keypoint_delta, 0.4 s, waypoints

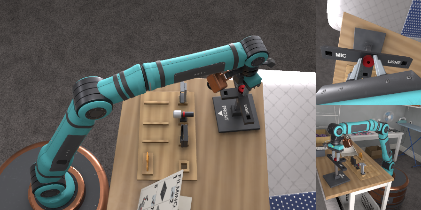R 292 1290 836, 0 100 0, 47 -1 -88, 31. Camera 1482, -2 86 51, 100 2 0

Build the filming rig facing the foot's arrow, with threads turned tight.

R500501500468499479531499519
